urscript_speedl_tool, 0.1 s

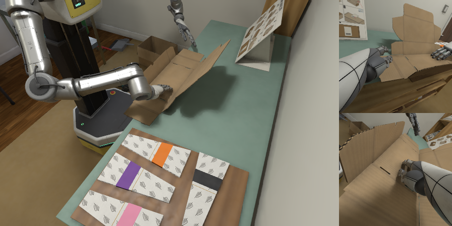R -69 742 687, 4 100 3, 48 -4 88, 40, tips 31 105 100, 29 155 105, 4 166 109, -19 156 105. L 48 679 1142, -40 66 -63, -81 5 58, 39, tips 31 -105 101, 29 -155 104, 5 -166 110, -19 -156 106. Base. Camera 1525, 0 76 65, 100 0 0

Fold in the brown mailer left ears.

speedl(in_tool([0.000, 0.000, 0.000, 0.00, 0.00, 0.00]), a=5) # right
rq_move(195) # right
set_thumb([-0.001, -0.016, 0.011]) # right
set_index([0.000, 0.000, 0.000]) # right
set_middle([0.010, 0.010, -0.001]) # right
set_ring([0.000, 0.000, 0.000]) # right
speedl(in_tool([0.017, -0.122, 0.047, 0.45, 0.39, -0.46]), a=5) # left
rq_move(158) # left
set_thumb([0.000, 0.000, 0.000]) # left
set_index([0.000, 0.000, 0.000]) # left
set_middle([0.000, 0.000, 0.000]) # left
set_ring([0.000, 0.000, 0.000]) # left
set_base([0.000, 0.000, 0.00])
